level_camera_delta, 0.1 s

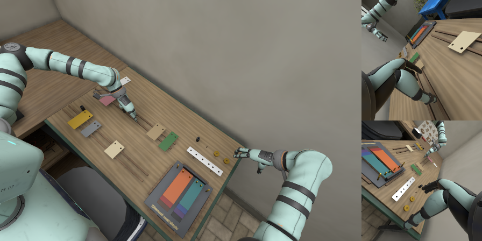R 316 573 177, 0 100 0, -79 0 61, 81, tips 13 -10 103, 18 89 104, 3 90 105. L -164 677 417, 2 100 -1, -79 2 61, 44, tips 12 -1 104, 12 -78 106, 6 -36 62. Base. Camera 1599, 10 85 51, 99 -11 0

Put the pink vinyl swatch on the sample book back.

R500500500500500500500t500500500i500500500m500500500 L463501542500500501499t500500500i500500500m500500500 B500500500
